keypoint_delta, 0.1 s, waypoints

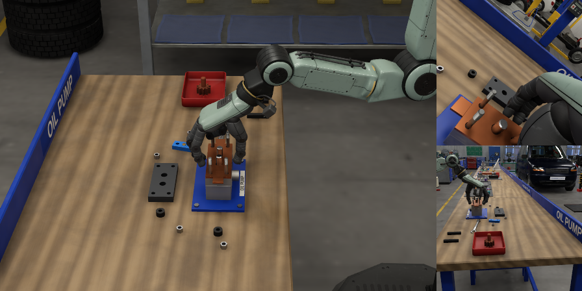R -13 959 1386, 0 100 0, -100 0 4, 63, tips 19 14 149, 31 96 150, 8 97 150, -13 51 68. Base. Camera 1859, -1 56 83, 100 2 0

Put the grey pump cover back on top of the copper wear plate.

R500500500505500500495500500t500498500i500503500m500504500r500498510 B500500500
